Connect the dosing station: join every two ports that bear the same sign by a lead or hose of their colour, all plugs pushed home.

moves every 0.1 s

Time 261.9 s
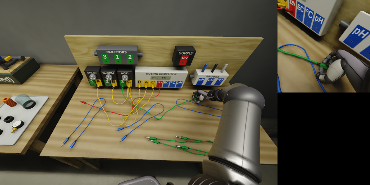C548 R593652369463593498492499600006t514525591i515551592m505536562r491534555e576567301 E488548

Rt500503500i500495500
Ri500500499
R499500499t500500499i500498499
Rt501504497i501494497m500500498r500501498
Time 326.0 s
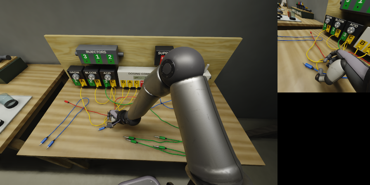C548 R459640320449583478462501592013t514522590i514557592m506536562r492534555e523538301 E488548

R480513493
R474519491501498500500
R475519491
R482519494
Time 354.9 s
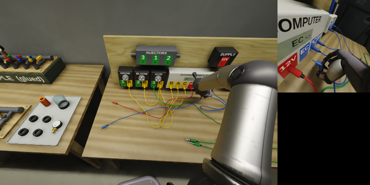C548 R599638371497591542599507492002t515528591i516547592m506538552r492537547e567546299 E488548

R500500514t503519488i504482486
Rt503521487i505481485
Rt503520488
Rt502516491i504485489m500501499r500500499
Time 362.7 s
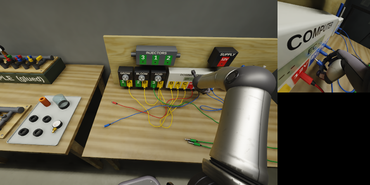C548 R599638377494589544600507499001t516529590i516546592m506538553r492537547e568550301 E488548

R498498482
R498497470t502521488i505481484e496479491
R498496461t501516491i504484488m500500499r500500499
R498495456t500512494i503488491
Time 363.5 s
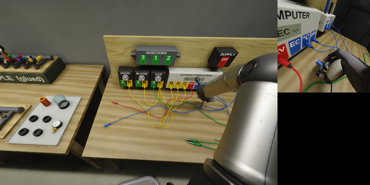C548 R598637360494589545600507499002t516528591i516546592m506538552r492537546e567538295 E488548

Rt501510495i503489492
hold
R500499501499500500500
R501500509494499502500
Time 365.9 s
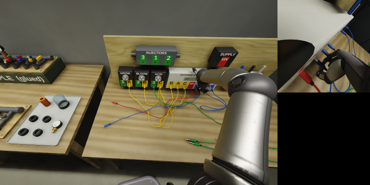C548 R599638377482595524598517504002t516528590i515546592m506538553r492537546e573555301 E488548

Rt501513494i503487491r500500501
Rt501515493i504485489
Rt501518491i504483487
R499499501501500500500t502521488i505481484
R498499503506501500500t502522486i505479482
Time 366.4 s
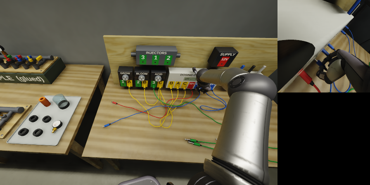C548 R599639377482595524598517504002t515528590i515547592m506538553r492537547e573555301 E488548

R497499505512502500500
R496499507513502501500e494492501
R495499509511502501500e493495502
R494499510
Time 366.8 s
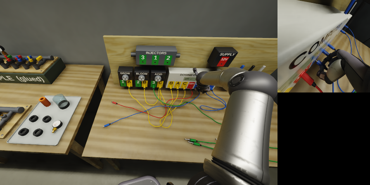C548 R599639379482592536598517504001t515529590i515547592m506538553r492537547e571553301 E488548

R494499511
R495498513502499500500
R496497514
R497497513
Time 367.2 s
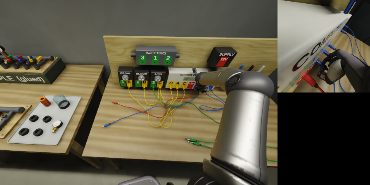C548 R599639381483591538598517503001t512529590i515547592m506538553r492537547e570554302 E488548

R497499512
R496500511
R495501510
R494501510
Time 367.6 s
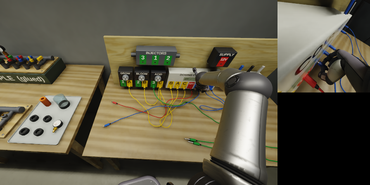C548 R599639382483591538598517503001t511529589i515547592m506538553r492537547e571555303 E488548

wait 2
R494500510t507522486
R493499510t507523485i506477481
R492499510
R492498510
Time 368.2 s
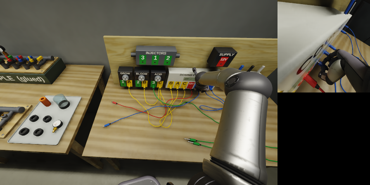C548 R598639382483591538598517503001t510530589i515547592m506538553r492537547e570555303 E488548

R492497510
R493496510
R495496510
R496497510
R496498510
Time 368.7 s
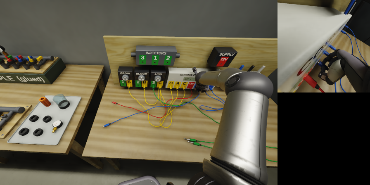C548 R599639382483591538598517503000t510530589i515548592m506538553r492537547e570555303 E488548

R496499510
R495500510
R494501510
R493501510
hold
R493500510
R493499510
hold
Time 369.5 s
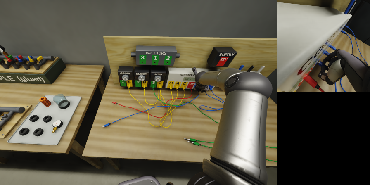C548 R598639382483591538598517503000t510530589i515548592m506538553r492537547e570555303 E488548

hold
R492498510t508523484i506476479
R491498510t508524483i506475478
R490497510
R489497511
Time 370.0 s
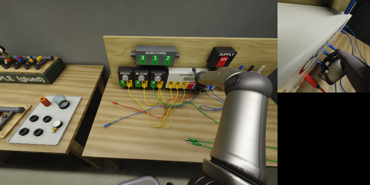C548 R598639382483591538598517503000t510531589i515548592m506538553r492537547e570555303 E488548

R490496511
R492495511
R494495511
R496495510
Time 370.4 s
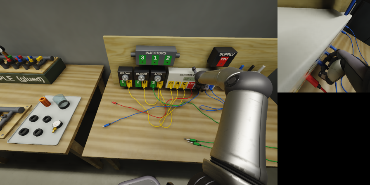C548 R598638383483591538598518503000t511531589i515549593m506538553r492537547e570554302 E488548

R496498508
R496499507
R496501507
R495502507
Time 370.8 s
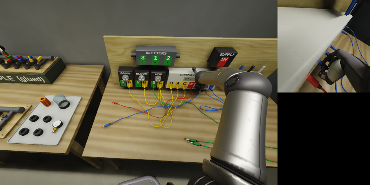C548 R598638383483591538598517503000t511531589i515549593m506538553r492537547e570555303 E488548

R493502507
R492501507
R493500507
R494499507
hold
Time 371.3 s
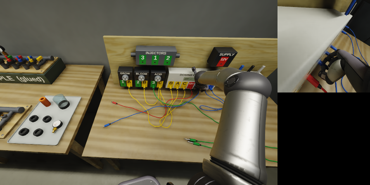C548 R598639383483591538598517503000t511531589i515549593m506538553r492537547e570555303 E488548

hold
R495499505
R497499502t505518489i505478485
R498499500t502507497i502491496
R499499499t500499500i500501500
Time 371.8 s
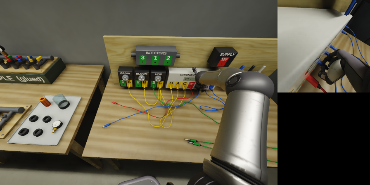C548 R598638382482591539598517504001t512531589i515550593m506538553r492537547e571554302 E488548

R499500499t500498500i500502500
R499499498t499497500i499502500
R499491493t500496500i500503500
R498482486501500500500t501495500i500504499m500499503r500499502
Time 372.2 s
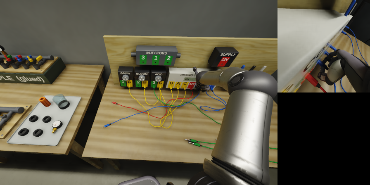C548 R598637380482590539598518505007t511527589i515554593m506538553r492537547e571553300 E488548

R498477473504501500500t502494501i499506498m500500505r500498505e497463482
R497477461508501500500i499503499m500500505r500498506e488454480
R497481453511502500500t502497501m499500505r500499505e476452483
R498484451511503500500r500499504e476458482
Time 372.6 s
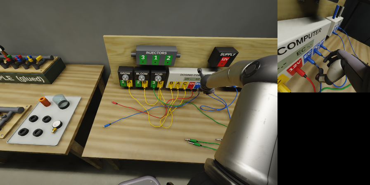C548 R598630369483586547599516505013t514522590i514558592m505538559r492534554e568539295 E488548

R499487450511503501500m500499503e500467472
R498488451511503502500m500499502e528478458
R497489453512502502500m500499502e545486448
R496491465510501501500e537494457
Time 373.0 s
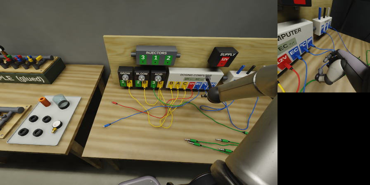C548 R598626353484579559598518504013t514521590i514558592m505536562r492534555e573529282 E488548

R495494481e521499475
Re508500491
hold
hold
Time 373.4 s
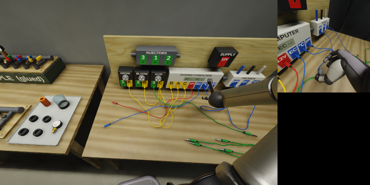C548 R597625350484577561598517504013t514521590i514558592m505536562r492534555e578529276 E488548

hold
B499501500
B495509500
B489523499
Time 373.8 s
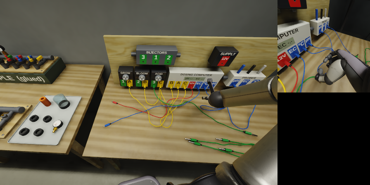C548 R596625350483577561598518504013t514521590i514558592m505536562r492534555e578529276 E488548

B483538499
B478548498
B475552498
B475552498
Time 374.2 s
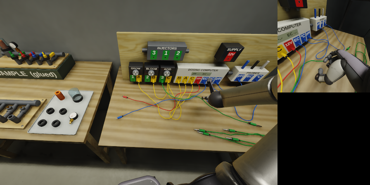C548 R597624350484577561598517504013t514521590i514558592m505536562r492534555e581529278 E488548

B478546499
B482537499
R501501501 B489523499
B495510499
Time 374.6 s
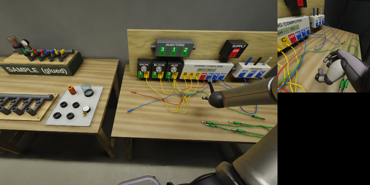C548 R598624351484577562598517504013t514521590i514558592m505536562r492534555e580529278 E488548

hold
hold
hold
hold
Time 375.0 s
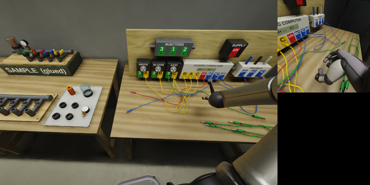C548 R597625350484577561598517504013t514521590i514558592m505536562r492534555e578529276 E488548

hold
hold
hold
R486500507503499498500
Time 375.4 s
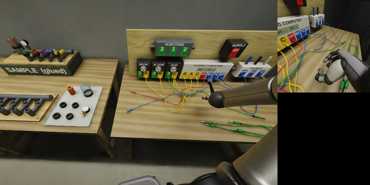C548 R597625350484577561598517504013t514521590i514558592m505536562r492534555e578529276 E488548

R470500514506497496500
R451501522509494494500
R439501527512490493500
R431501528513486494500
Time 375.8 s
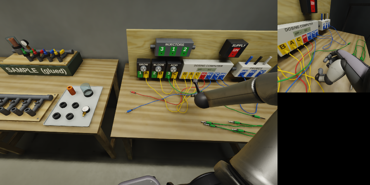C548 R581625358484572568599509513013t514521590i514558592m505536562r492534555e578533281 E488548

R427500527513481495500
R426499523511477497500
R425499521509473498500
R424499519507470499500
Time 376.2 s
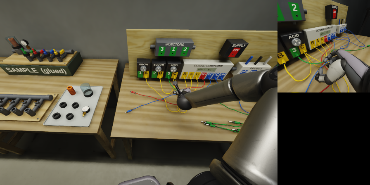C548 R556625366468564570592502540013t514521590i514558592m505536562r492534555e575538289 E488548

R424501518504468499500
R424503518500467498500
R424505518497467496500
R424507519494468492500
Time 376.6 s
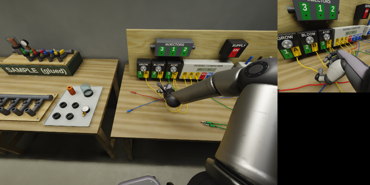C548 R530626372446565554571500571013t514521590i514558592m505536562r492534555e569541296 E488548

R425511520492470490500
R429516520491473488500
R436520519492478488500
R451525515494485491500
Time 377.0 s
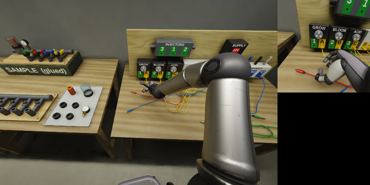C548 R507633378443577530547500588013t514521590i514558592m505536562r492534555e551543304 E488548

R467527510497492495500
R483521505
R493511502
hold
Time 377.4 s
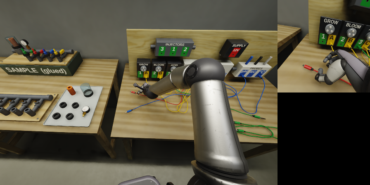C548 R500639380444579526543500590013t514521590i514558592m505536562r492534555e543549308 E488548

hold
hold
R490506504500498500500
R480512509500495499500
R473518512500494499500
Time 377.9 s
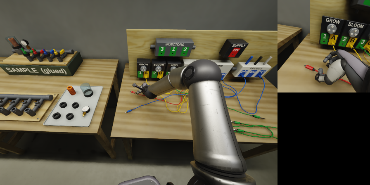C548 R498641381444579525541501591013t514521590i514558592m505536562r492534555e541551309 E488548

R474519511501494499500
R481519508
R488518505
R494516502
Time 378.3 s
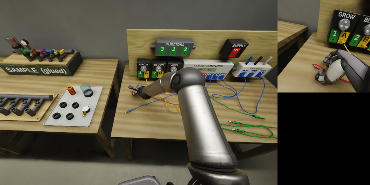C548 R491648384443579522536500593013t514521590i514558592m505536562r492534555e536559311 E488548

R497514500
R499509499
hold
hold
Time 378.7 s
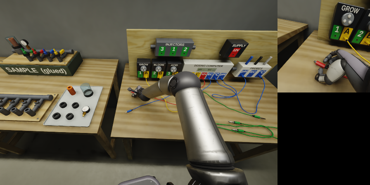C548 R490652385443579522536500593013t514521590i514558592m505536562r492534555e535563312 E488548

Rt500504500i500495500
Ri501495500
Ri501495500
Rt501502500i501494500
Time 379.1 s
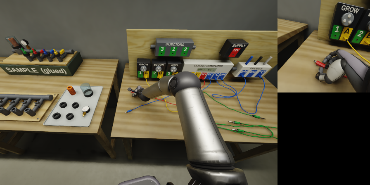C548 R490652385443579522536499593007t514525590i515553592m505536562r492534555e535563312 E488548

Rt500502500i500495500
Rt500502500i500494499
Rt500503500
Rt500500499i500498499
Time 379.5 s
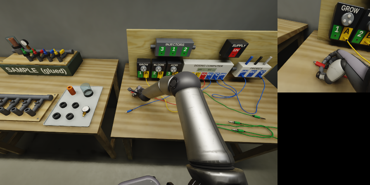C548 R490652385443579522536499593003t515527591i515548592m505536562r492534555e535563312 E488548

Rt500504498i501494497m500500499r500500499
Rt501508496i502491495m500500497r500500497
Rt501510496i502490495
Rm500500497
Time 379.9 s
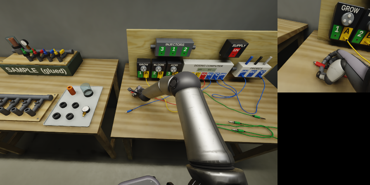C548 R490652385443579522536500593002t514527590i516547592m505536560r492534553e535563312 E488548

Rt501507497i501493496m500500497r500500498
R499497500t501505498i501494497r500500498
R499495500t500504498i500495497m500500497r500500498
R499492500r500500498
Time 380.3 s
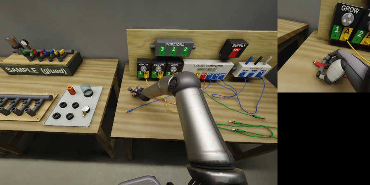C548 R490652385443579522536500593002t515527590i516546592m505536556r492534551e535562312 E488548

R499492499i500495498m500500498r500501498
Rt501505498m500501498
hold
R500498499r500501499
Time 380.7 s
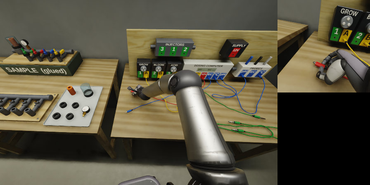C548 R490650385443579522536499593003t514527590i515546592m505537554r492534549e535561312 E488548

hold
hold
hold
R499489499500500501500t501508497i502493496
R500480497501500502500t501511495i502490493
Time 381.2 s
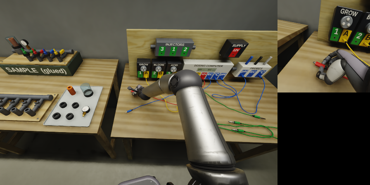C548 R490649385443579522536500593003t515527590i516546592m505537554r492535548e535560312 E488548

R501472493503500507500r500501499
R503471486507500511500t501512495i501489493
R509474473514501508500m500500499
R517478459521501501500
